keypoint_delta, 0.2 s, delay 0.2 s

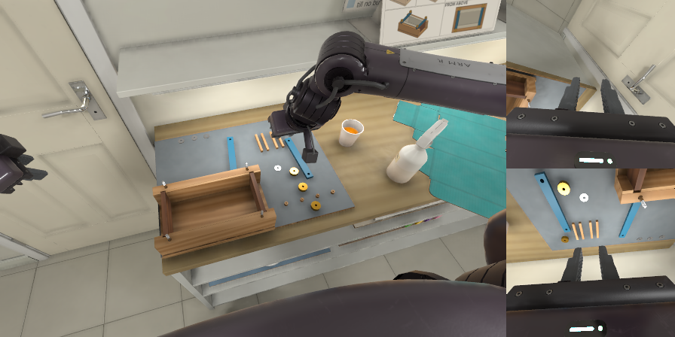R 82 458 447, -14 87 48, -97 -1 -26, 24. L -447 404 296, -14 87 47, -69 -43 58, 32. Base. Head -16 54. Camera 660, 0 81 59, 100 0 0

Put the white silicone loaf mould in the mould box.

R500500500500500500500500500 L500500500500500500500500500 B500442499
